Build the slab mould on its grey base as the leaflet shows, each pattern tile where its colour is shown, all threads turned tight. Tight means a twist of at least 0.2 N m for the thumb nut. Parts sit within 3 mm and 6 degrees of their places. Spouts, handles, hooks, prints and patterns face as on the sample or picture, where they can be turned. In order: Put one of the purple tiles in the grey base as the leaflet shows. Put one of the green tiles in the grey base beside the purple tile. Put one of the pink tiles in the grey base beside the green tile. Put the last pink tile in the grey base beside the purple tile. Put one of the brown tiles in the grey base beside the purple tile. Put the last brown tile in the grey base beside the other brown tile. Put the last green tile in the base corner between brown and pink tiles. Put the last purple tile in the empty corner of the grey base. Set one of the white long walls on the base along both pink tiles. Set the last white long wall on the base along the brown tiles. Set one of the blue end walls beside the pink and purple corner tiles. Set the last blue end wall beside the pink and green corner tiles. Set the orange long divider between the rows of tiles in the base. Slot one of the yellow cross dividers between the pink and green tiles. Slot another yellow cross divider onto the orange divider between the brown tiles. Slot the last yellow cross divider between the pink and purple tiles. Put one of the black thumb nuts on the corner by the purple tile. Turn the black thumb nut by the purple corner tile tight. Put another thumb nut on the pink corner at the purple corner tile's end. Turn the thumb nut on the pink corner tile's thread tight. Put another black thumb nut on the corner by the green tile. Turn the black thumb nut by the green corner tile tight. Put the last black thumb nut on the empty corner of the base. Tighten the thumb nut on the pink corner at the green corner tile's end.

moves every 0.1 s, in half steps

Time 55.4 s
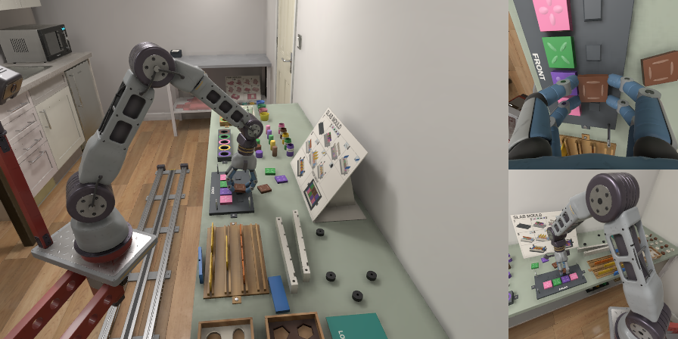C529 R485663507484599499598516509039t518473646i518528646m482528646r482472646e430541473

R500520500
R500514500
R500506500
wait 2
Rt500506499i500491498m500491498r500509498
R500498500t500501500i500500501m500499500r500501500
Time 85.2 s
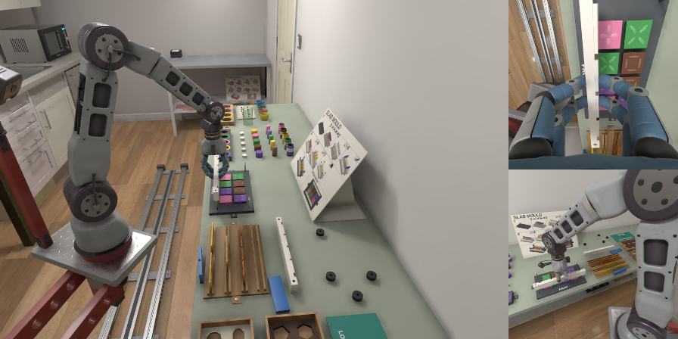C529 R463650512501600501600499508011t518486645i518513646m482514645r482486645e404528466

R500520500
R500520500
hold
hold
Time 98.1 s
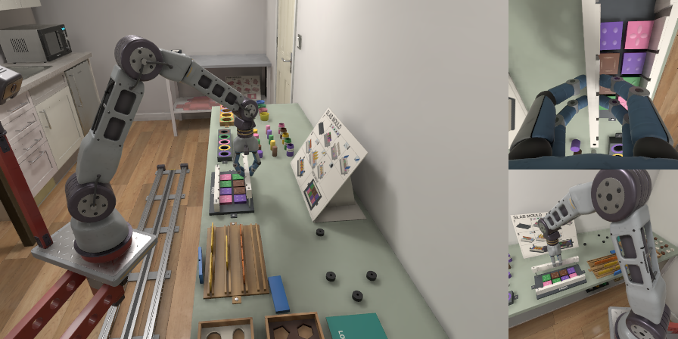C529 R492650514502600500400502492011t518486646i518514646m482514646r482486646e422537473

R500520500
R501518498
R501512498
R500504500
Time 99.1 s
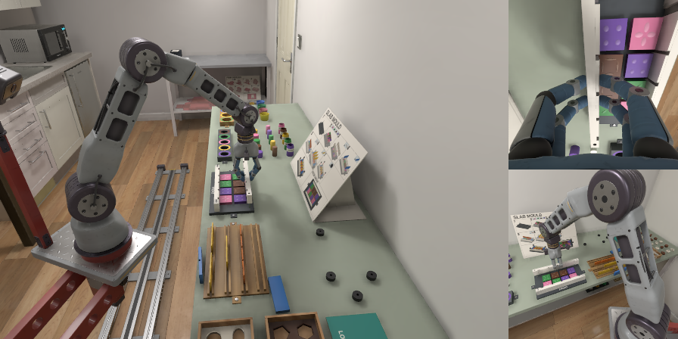C529 R492656514502600500400502492011t518486646i518514646m482514646r482486646e425539474

R500540500
R502530501
R500516500
hold
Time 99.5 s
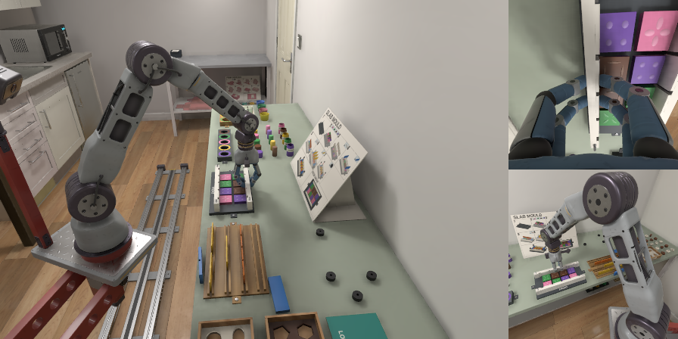C529 R492662514501600500400501492011t518486646i518514646m482514646r482486646e427541476

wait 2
Rt500511495i501483492m501482492r501518492
Rt500501500i500499500m500499500r500501500
Rt500499500i500501500m500501500r500499500
hold
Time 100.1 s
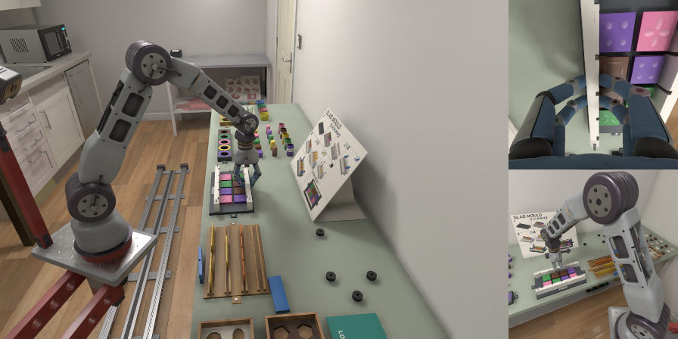C529 R492662514502600500400502492015t518484646i518516646m482516646r482484647e427541476

R500500500t500500499
Rt500500499i500501500m500501500r500500499
R500498500t500498500i500502500m500502500r500498500
R500496500t500498500i500503500m500502500r500498500
R502488501i500502500
R501476498500502500500m500502500r500498500
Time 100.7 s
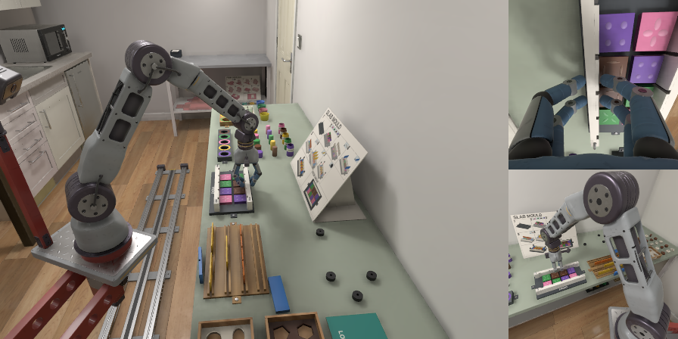C529 R492661514502600500400502492020t518482646i518518646m482518646r482482646e427540475

R497452489500510500500t500499500i500501500
R494436478500520500500
R490438465500530500500m500501500r500499500
R487458457500536500500i500501500
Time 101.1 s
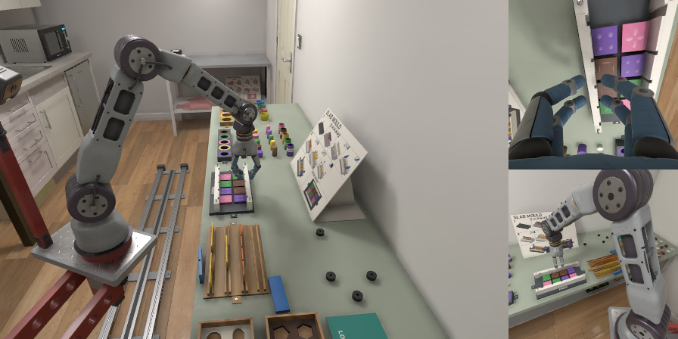C529 R491650510502600500400502504022t518481646i518519646m482519646r482481646e421536471

R485474453502540501500
R485484453502542501500t500499500
R485490453500542500500
R485494453499542502500
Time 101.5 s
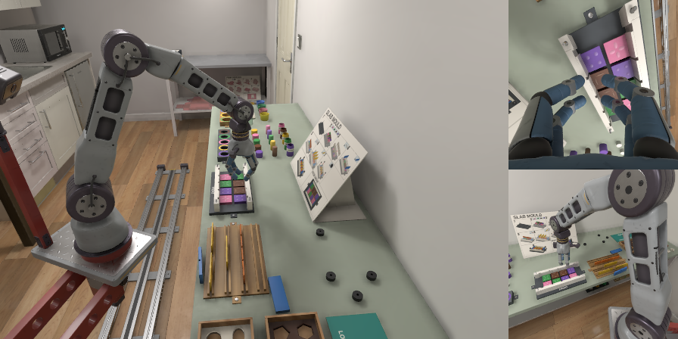C529 R488646501502600501405501532024t518480646i518520646m482520646r482480646e416532465

R485496453499542502500
R487498454500542500500
R485500453500540500500
R485500453500540500500
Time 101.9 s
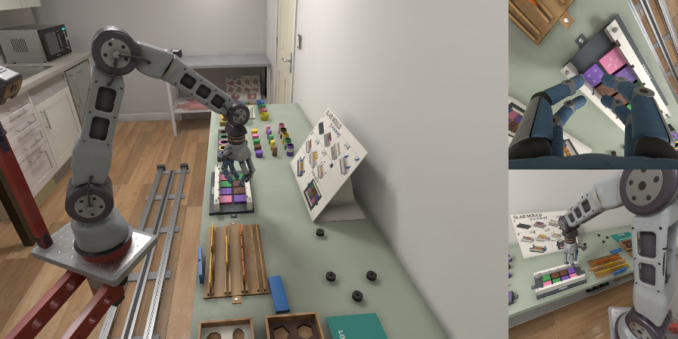C529 R485645491501600500419501558024t518480646i518520646m482520646r482480646e412530460

R485500453500542500500
R485500453500542500500
R485500453500542500500
R485500453500540500500
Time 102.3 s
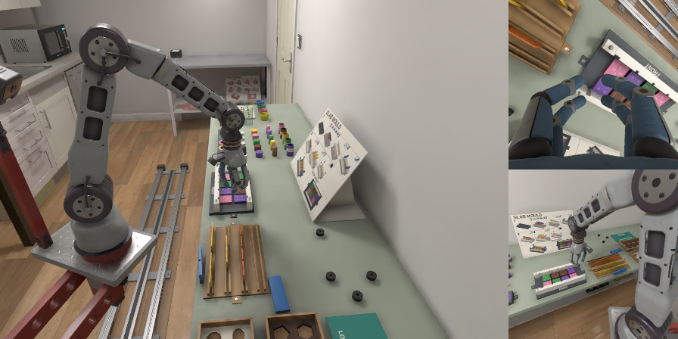C529 R482645481502600501439500579024t518480646i518520646m482520646r482480646e408528456

R487500454499540502500
R487500454499542502500
R486500451500542500500
R485500453500542500500
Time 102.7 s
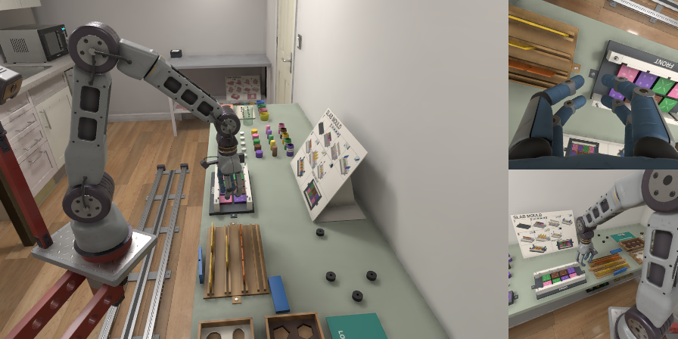C529 R479645472501600500465500594024t518480646i518520646m482520646r482480646e404527452

R485500453500540500500
R485500453500540500500
R485498453498540499500
R485500453499542502500
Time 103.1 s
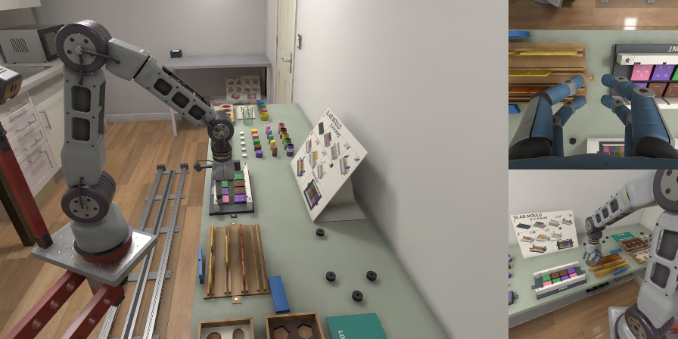C529 R475645462502600500492500600024t518480646i518520646m482520646r482480646e400525449

R485500453499542502500
R485500453500542500500
R487500454500540500500
R487500452500542500500
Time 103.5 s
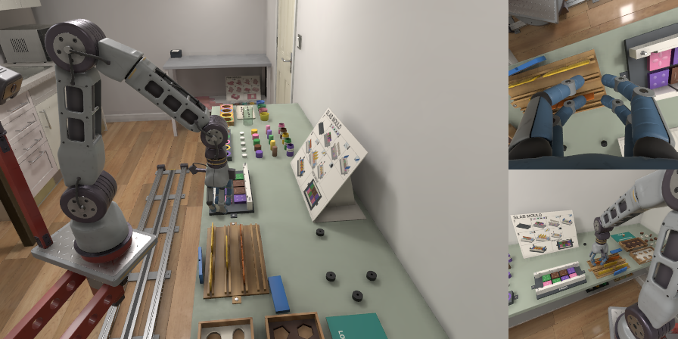C529 R472645453501600500522499598024t518480646i518520646m482520646r482480646e397525446

R485500453500542500500
R485500453500542500500
R485500453500540500500
R485500453500540500500
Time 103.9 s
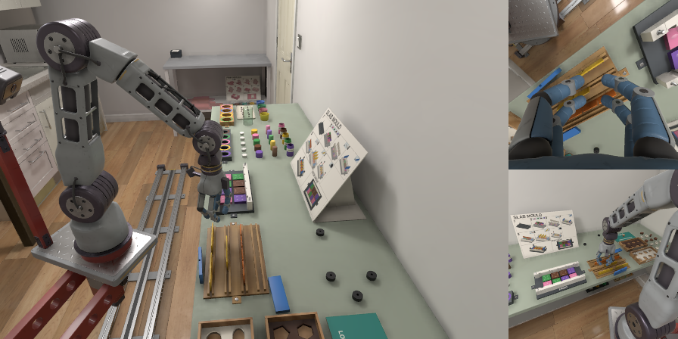C529 R470645444501600501546499589024t518480646i518520646m482520646r482480646e394524444

R485500453500540500500
R487500454499542502500
R485500453499542502500
R485500453500540500500
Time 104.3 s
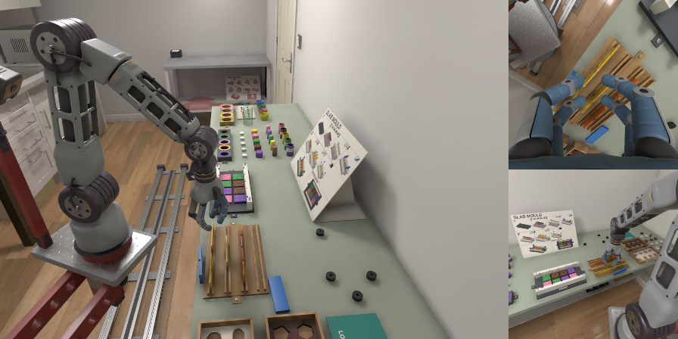C529 R466645433501600501572499569024t518480646i518520646m482520646r482480646e393524443

R485502453498540499500
R485506453500542500500
R485508453499542502500
R487512452500542500500
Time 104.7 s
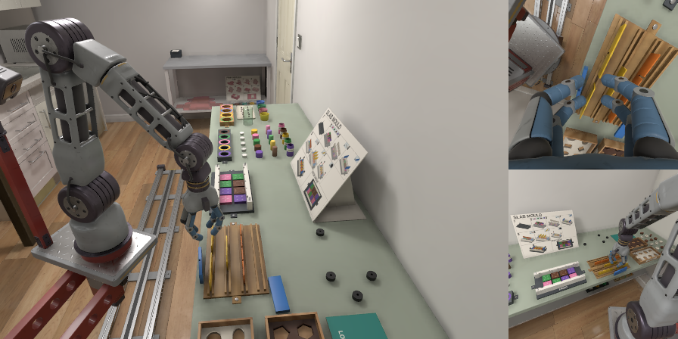C529 R463646424501600501589499545024t518480646i518520646m482520646r482480646e391524441

R487520454500540500500
R486530456500538500500
R489540466499530502500
R494544478499520502500
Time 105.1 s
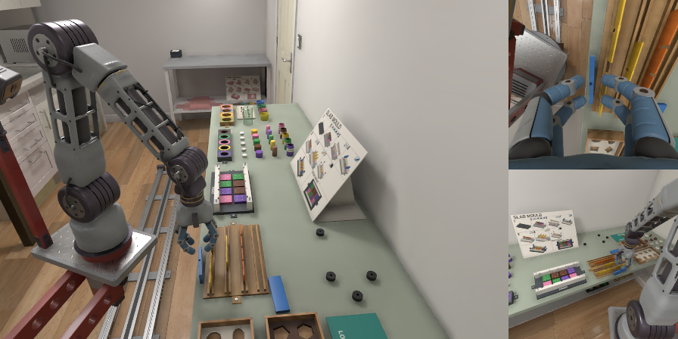C529 R461652415501600501598499521024t518480646i518520646m482520646r482480646e395525438

R497530489
hold
hold
hold
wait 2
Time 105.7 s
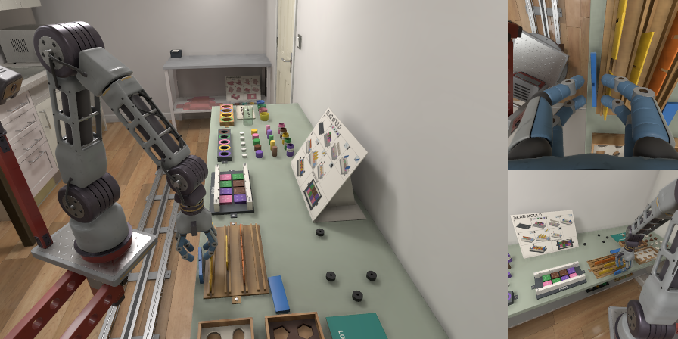C529 R460656414501600501598499517024t518480646i518520646m482520646r482480646e398525437

hold
R499504506501500494500t500502500i500497500m500497500r500503500
R497506510503500486500t500503500i500496500m500496500r500504500
R493510517504500480500
R495514518504500477500t500501500m500497499r500503499
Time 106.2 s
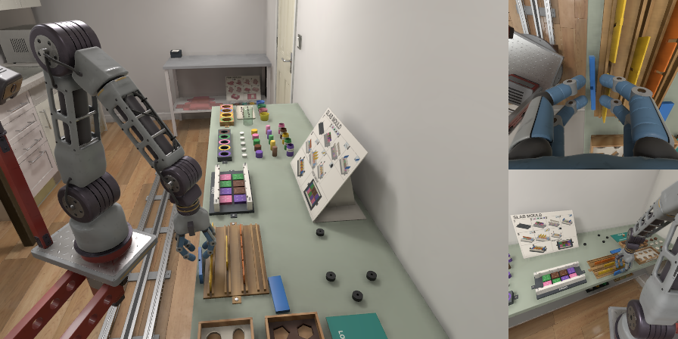C529 R460656415507600502598493517019t518482646i518517646m482517646r482483646e395525438

R496520516502500480500t500506498i500490496m500490496r500510496
R498524508502500488500t500501501i500500501m500500501r500500501
R498528504t500503500i500494499m500495499r500505499
R499528502t500498501i500504502m500505502r500495502
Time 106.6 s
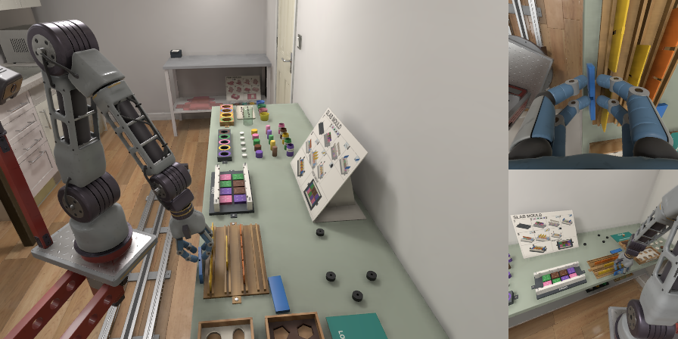C529 R460661418518598504597481517011t518485646i518513646m482513646r482487646e395525437

R500518500
hold
hold
hold
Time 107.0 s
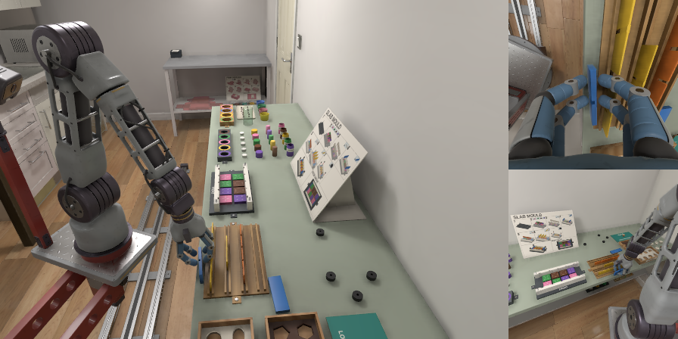C529 R460664418518598504597481517015t518484646i518515646m482516646r482484646e397525436

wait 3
R500502500t500502500i500497500m500497500r500503500
Rt500504500i500495500m500495500r500505500
hold
Rt500504500i500495500m500495500r500505500
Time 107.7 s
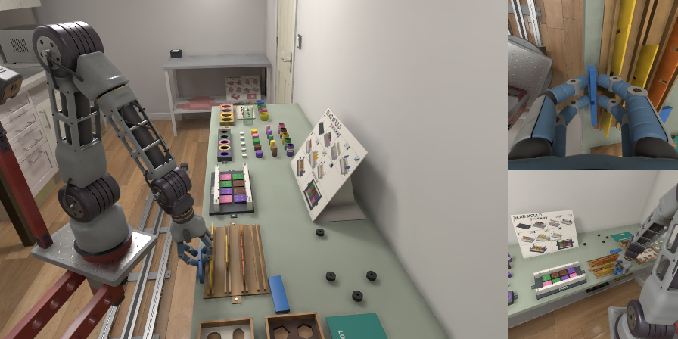C529 R460664418518598504597481517009t518487646i518512647m482512647r482487647e398525436

Rt500502501i500499500m500495500r500502500
Rt500503498i500493497m500494497r500506497
Rt500510495i500482492m500483492r500517492
R500502500t500518490i500473485m500475485r500527485
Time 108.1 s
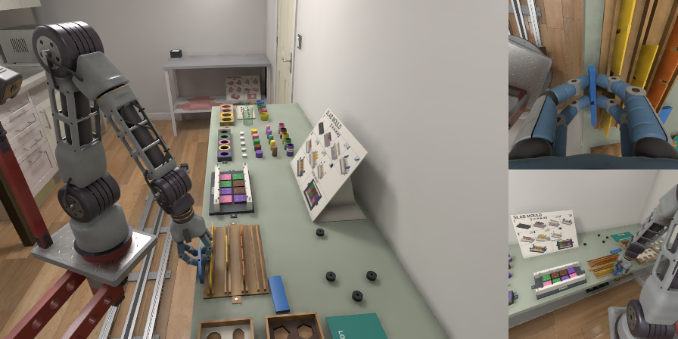C529 R460664418518598504597481517005t518488646i518510646m482510646r482489646e398525436

Rt500519490i500473484m500474485r500528484
Ri500474485
Rm500475486
hold
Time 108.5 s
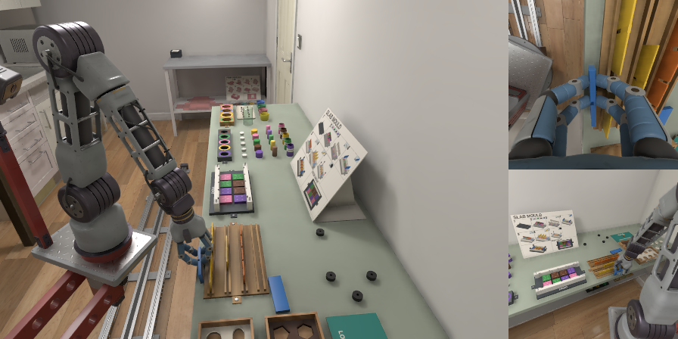C529 R460664418518598504597481517004t518489645i518509646m482509645r482489646e398525436

hold
hold
R499476502500502500500
R501450503
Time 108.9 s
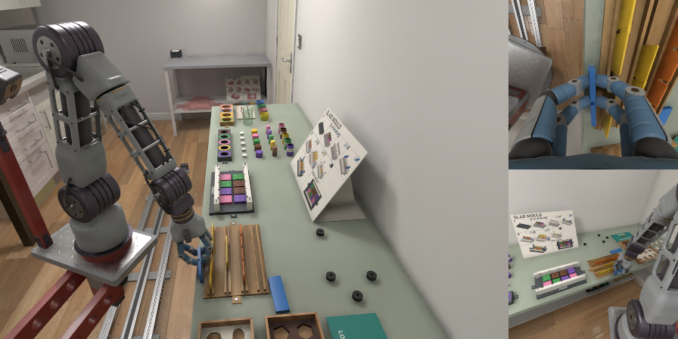C529 R459663418518598504597482517004t518489645i518509646m482509645r482489646e396525437

R505420512500508500500
R511404522501516503500
R513402539503526504500
R519416549504534505500
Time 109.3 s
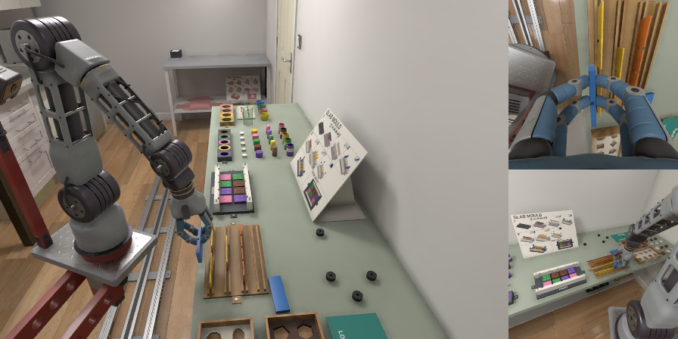C529 R461645422517598502598482506004t518489645i518509646m482509645r482489646e381523443

R521438557504538505500
R523458558504540505500
R522474560504542505500
R522484560504542505500
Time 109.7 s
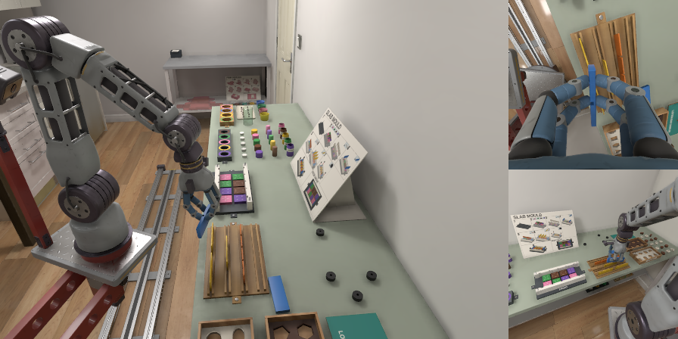C529 R465635434515599501597486479004t518489645i518509646m482509645r482489646e377523445

R522490560505540503500
R521496557505540503500
R521500557503542504500
R523500558503542504500
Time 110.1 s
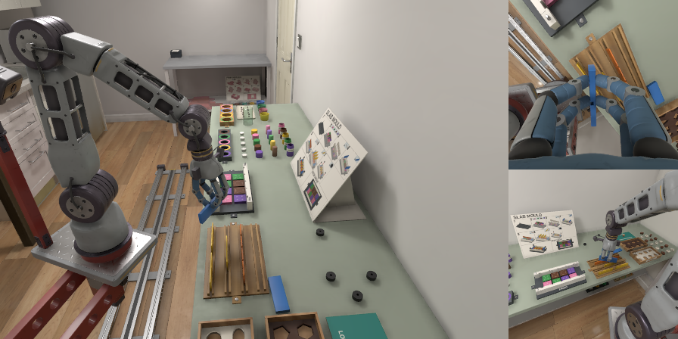C529 R469634446512599499587489452004t518489645i518509646m482509645r482489646e381523445

R522500560504542502500
R520500559504540502500
R520500559503540504500
R521500557503542504500
